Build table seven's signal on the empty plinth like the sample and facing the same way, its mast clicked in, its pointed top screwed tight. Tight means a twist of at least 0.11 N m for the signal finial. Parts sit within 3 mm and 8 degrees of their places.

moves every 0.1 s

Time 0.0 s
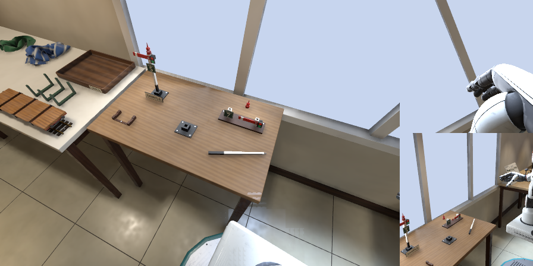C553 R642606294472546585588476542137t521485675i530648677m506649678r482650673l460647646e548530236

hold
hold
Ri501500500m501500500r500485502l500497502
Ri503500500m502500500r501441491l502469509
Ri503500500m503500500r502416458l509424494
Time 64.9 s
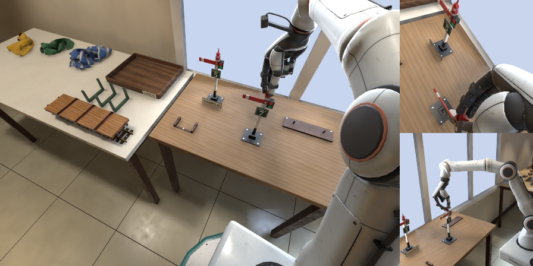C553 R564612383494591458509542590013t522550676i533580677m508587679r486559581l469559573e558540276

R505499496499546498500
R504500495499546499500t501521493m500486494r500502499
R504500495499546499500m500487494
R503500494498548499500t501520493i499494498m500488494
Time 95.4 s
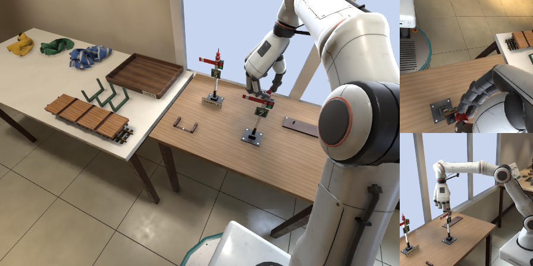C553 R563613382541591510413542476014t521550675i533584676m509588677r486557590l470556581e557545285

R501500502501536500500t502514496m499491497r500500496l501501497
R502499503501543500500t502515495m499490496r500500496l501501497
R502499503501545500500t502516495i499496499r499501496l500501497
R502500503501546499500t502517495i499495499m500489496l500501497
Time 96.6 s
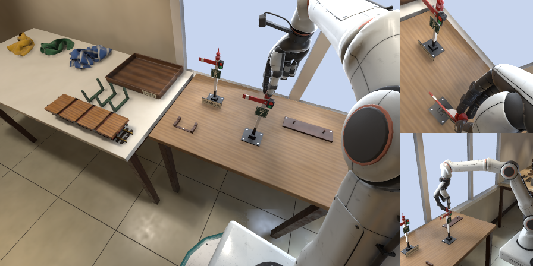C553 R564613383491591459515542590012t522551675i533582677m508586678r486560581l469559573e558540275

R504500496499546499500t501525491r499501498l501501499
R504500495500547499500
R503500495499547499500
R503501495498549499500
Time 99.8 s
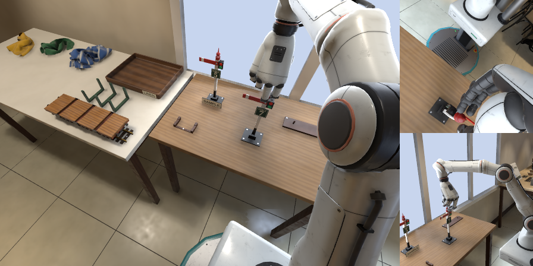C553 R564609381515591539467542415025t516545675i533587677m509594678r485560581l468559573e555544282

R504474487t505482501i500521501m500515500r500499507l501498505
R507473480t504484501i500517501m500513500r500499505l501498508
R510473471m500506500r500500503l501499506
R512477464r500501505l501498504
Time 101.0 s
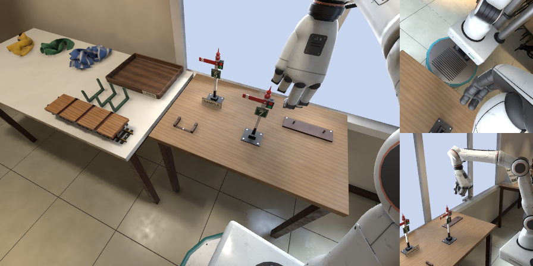C553 R572591358515591539467542415060t521526677i533607678m509608678r486557594l470556585e556534261

R501499499
hold
hold
hold
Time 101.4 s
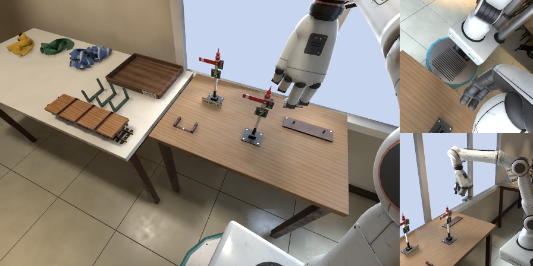C553 R572591358515591539468542415060t521526677i533607678m509608678r486557594l470556585e556534261

hold
hold
hold
hold
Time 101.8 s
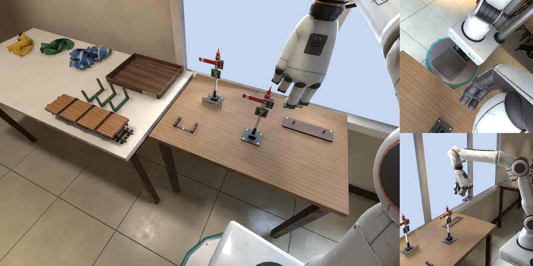C553 R572591358515591539467542415060t521526677i533607678m509608678r486557594l470556585e556534261

done
